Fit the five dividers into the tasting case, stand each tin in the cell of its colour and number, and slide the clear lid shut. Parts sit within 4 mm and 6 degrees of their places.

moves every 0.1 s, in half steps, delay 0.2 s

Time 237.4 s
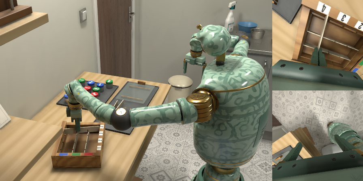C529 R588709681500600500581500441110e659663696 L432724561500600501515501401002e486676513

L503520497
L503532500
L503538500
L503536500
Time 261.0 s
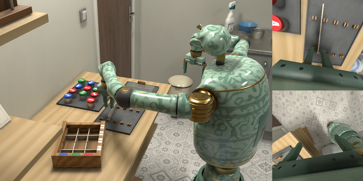C529 R588709681500600500581500441110e659663696 L467724617502600500594499465026e490670546

L505500512
hold
hold
hold
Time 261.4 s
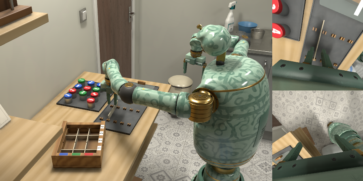C529 R588709681500600500581500441110e659663696 L469725624501600501597499475026e493670555

hold
hold
L500500497
hold
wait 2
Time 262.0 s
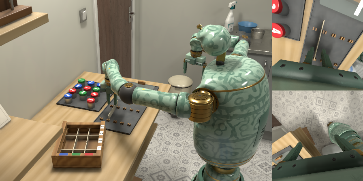C529 R588709681500600500581500441110e659663696 L469725624501600501597499475026e493670555

L501518498
L500536497
L498544499
L500540500
L500528500
